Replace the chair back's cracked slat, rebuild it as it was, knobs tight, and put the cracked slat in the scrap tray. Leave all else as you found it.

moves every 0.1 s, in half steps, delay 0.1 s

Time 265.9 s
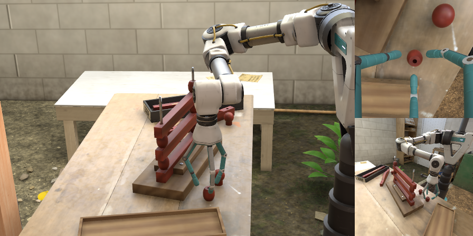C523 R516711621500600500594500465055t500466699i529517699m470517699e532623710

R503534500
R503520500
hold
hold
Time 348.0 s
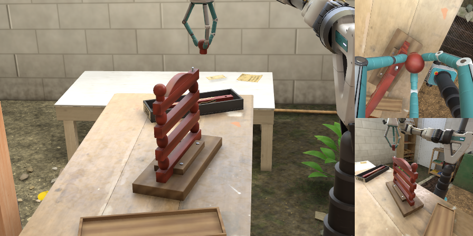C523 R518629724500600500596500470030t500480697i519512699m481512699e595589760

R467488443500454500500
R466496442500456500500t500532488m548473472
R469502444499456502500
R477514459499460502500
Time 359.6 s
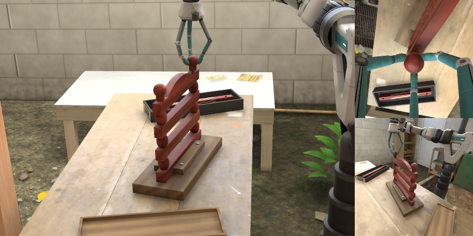C523 R508639709500600500411500547031t500479698i519511699m481511699e584585756

R503496497500634500500e504498501
R503496497500634500500
R503496497500634500500
R501496498500626500500t500520494i473484489m525484489e504498501
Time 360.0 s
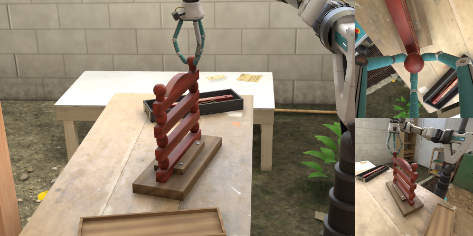C523 R508639709500600500473500596031t500479698i519511699m481511699e584584756

R501496498500588500500t500507498i491495497m509494497
R503496497500546500500t500499500i501500500m499500500
R503496497500516500500t500499500i501501500m499501500
Rt500499500i501501500m499501500
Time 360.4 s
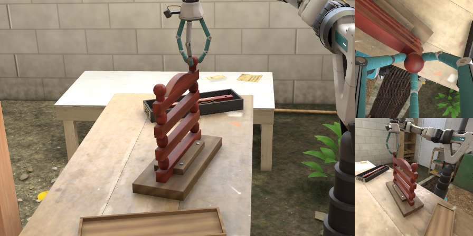C523 R508639709500600500521500598033t500477699i520512699m480512699e584583756

Rt500498500i501501500m498500500
Rt500494500i505503500m495502500
Rt500491500i508504500m492504500
Ri506504500
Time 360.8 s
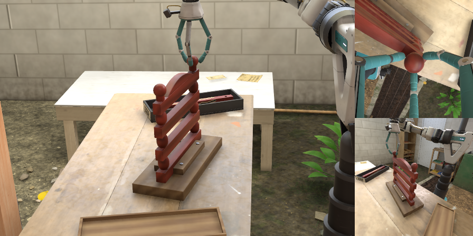C523 R508639709500600500523500597043t500472699i524514700m476514699e584583756

Ri503502500
R501498498500492500500t500499501
R501498498500454500500
R503496497500412500500
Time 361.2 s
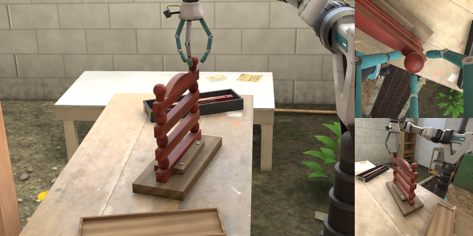C523 R508639709500600500520500598054t500466699i529517700m471517699e584583756

R503496497500382500500e507502504
R503498497500370500500
R503498497500368500500
R503498497500366500500
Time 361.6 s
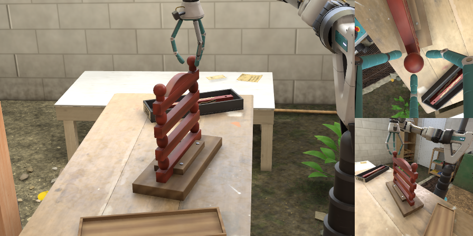C523 R508639709500600500461500592054t500466700i529517700m471517699e584583756

R501498498500366500500
R501496498500366500500e503508503
R503496497500368500500
R503496497500368500500
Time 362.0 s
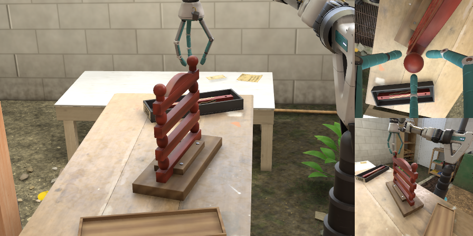C523 R508639709500600500403500525054t500466700i529517700m471517699e584585756

R503498497500368500500e506502502
R501498498500366500500
R503496497500366500500
R503496497500366500500
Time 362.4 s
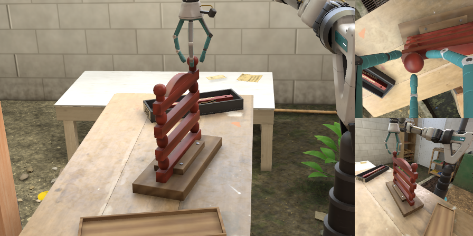C523 R508639709500600500410500456054t500466700i529517700m471517699e584585756

R503498497500368500500
R501498498500368500500e502504501
R501498498502368501500
R503496497502366501500
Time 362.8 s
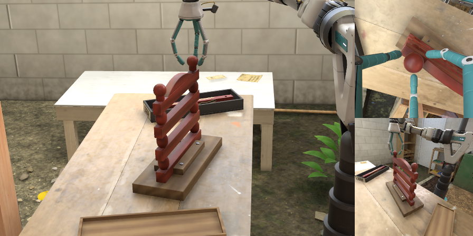C523 R508639709500600500481500402054t500466700i529517700m471517699e584586756

R503498497500366500500
R503496497500366500500e502506501
R501498498500368500500
R503496497502368501500
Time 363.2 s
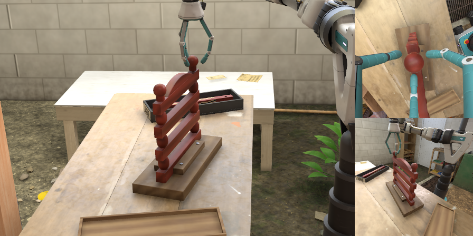C523 R508639709500600500550500413054t500466700i529517700m471517699e583587756

R503498497502368501500e504500501
R503498497500366500500
R503498497500366500500
R501496498500374500500t500503500i498498500m502499500
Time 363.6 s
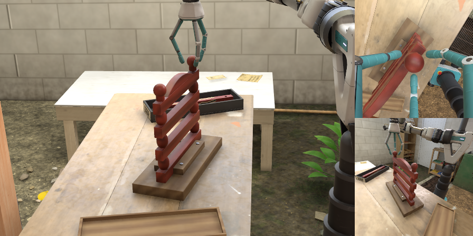C523 R508639709500600500597500477054t500466700i529517700m471517699e583587756

R501496498500412500500t500509500i493495500m507496500
R501496498500454500500t500513500i490494500m510494500
R503498497500484500500t500513500i489494500m510494500
Rt500506500i495498500m509495500
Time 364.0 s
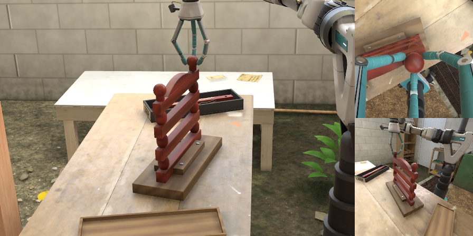C523 R508639709500600500593500536035t500477700i521512700m479512699e583588756

Rt500508497i491495497m508495497
Rt500523491i473484488m526485489
Rt500536484i456474477m542476478
R504496498500508500500t500540482i452472473m547473474
R504496498500544500500
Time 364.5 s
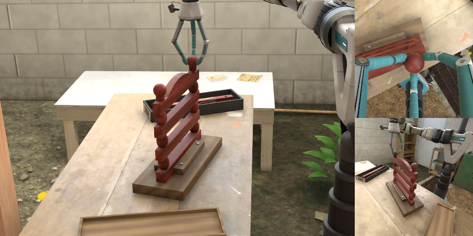C523 R508639709500600500593500536031t500479699i519512699m480511699e583588756

R504496498500588500500t500538483i453471473e504498501
R504496498502620501500m546472474
R505496497502632501500
R505496497500634500500e504498501
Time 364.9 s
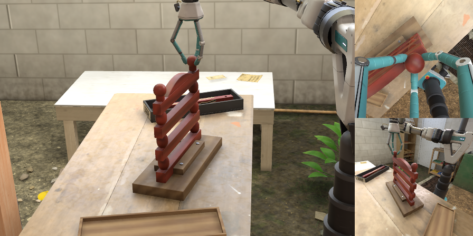C523 R508639709500600500600500505030t500480699i519511699m481512699e583587756

R504496498500634500500
R504496498500634500500
R504496495502634501500e504498501
R504496495500634500500
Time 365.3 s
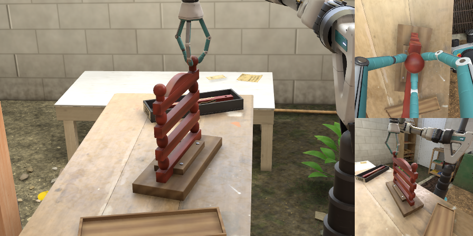C523 R508639709500600500565500424030t500480698i520511699m482512699e583587756

R504496495500634500500
R504496495500634500500i452473473e504498501
R504496495502634501500
R502496494502634501500
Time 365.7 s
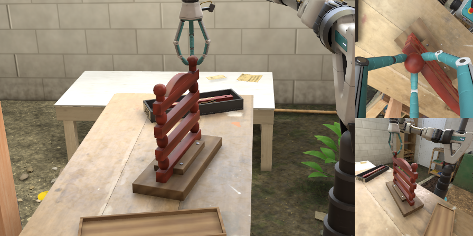C523 R508639709500600500489500401030t500480698i519511699m482512699e584586756

R501496496500636500500e504498501
R501496496500636500500
R501496496500634500500
R501496496500634500500e504498501
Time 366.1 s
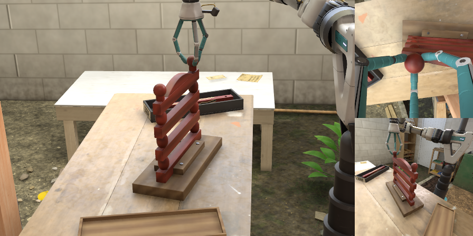C523 R508639709500600500427500432030t500480698i519511699m481512699e584586756

R501496496500634500500
R501496496502634501500
R500496497502634501500e504498501
R500496497500634500500
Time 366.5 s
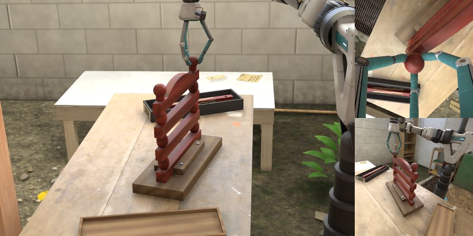C523 R508639709500600500402500517030t500480698i519511699m481512699e584585756

R500496497500634500500
R500496497500634500500e504496501
R501496498500634500500
R501496498500634500500
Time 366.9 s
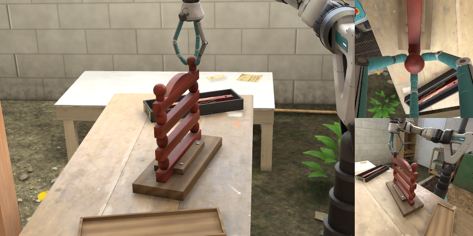C523 R508639708500600500445500584030t500480698i519511699m481512699e584584756

R501496498500626500500t500529489i463478482m536477482
R501496498500588500500t500510497i486492496m513492496
R503496500500546500500t500499500i500501500m499500500
Rt500499500i501501500m499501500
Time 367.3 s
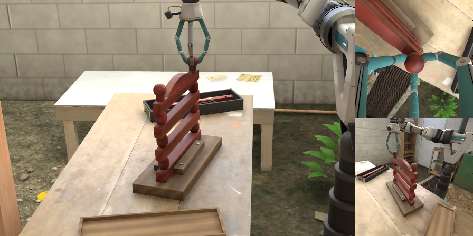C523 R508639708500600500511500599030t500480698i519511699m481512699e584584756

Rt500499500i501501500m499501500
Rt500499500i501501500m499501500
Rt500495500i504503500m496502500
Rt500490500i507504500m493504500
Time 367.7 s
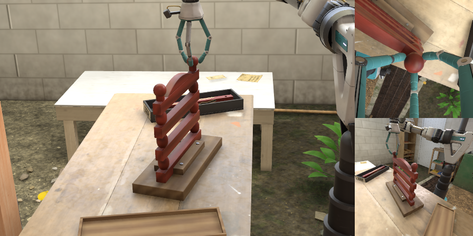C523 R508639709500600500523500597037t500476699i522513700m479513699e584584756

Rm493503500
hold
R503496497502494501500
R503496497502456501500e504498501
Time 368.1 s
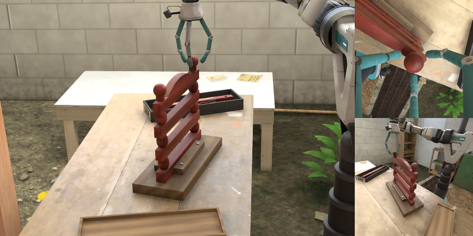C523 R508639709500600500522500597054t500466699i529516700m471517699e584584756

R503496497500412500500
R501498498500380500500
R501498498500370500500
R501498498500368500500e502506501
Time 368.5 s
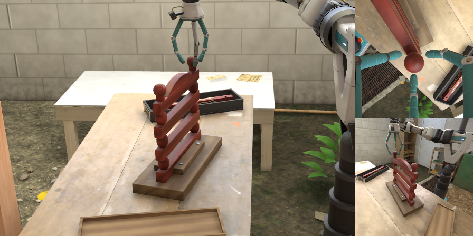C523 R508639709500600500480500598054t500466699i529516700m471517699e584584756

R503498497500368500500
R503496497500368500500
R503498497500366500500e502506501
R503496497500366500500
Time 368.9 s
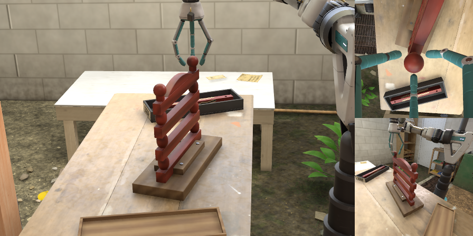C523 R508639709500600500415500553054t500466699i529516700m471517699e584585756

R503496497500366500500
R503496497500368500500e502506501
R501498498500368500500
R501498498500368500500
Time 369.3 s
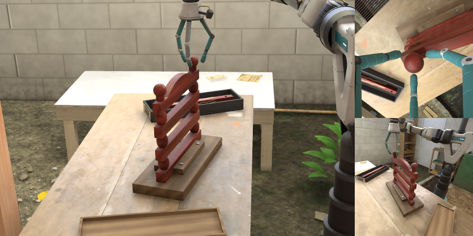C523 R508639709500600500406500465054t500466699i529516700m471517699e584585756

R503498497500366500500e500502500
R503498497502366501500
R503496497502368501500
R503498497502368501500
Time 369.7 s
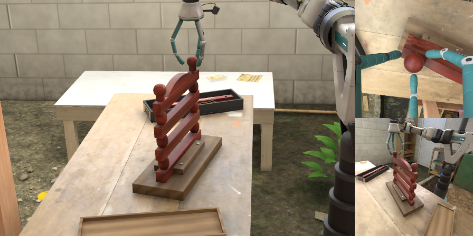C523 R508639709500600500462500408054t500466699i529516700m471517699e584586756

R501498498500368500500e502506501
R501498498501366498500
R501496498500366500500
R503496497500366500500e500502500
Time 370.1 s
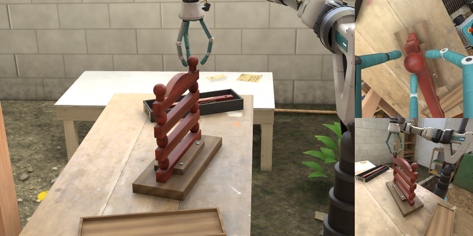C523 R508639709500600500541500409054t500466699i529516700m471517699e584587756

R503498497500368500500
R503496497502368501500
R503498497502368501500
R503498497500366500500e506504502
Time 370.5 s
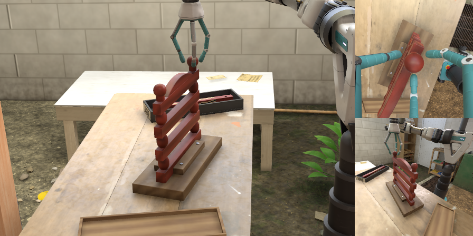C523 R508639709500600500594500467054t500466699i529516700m471517699e583587756

R503498497500374500500t500502501i497498500m502499500
R503496497500410500500t500507501i492496500m507496500
Rt500511500i489494500m510494500
R501496498500484500500t500513500i489494500m510494500
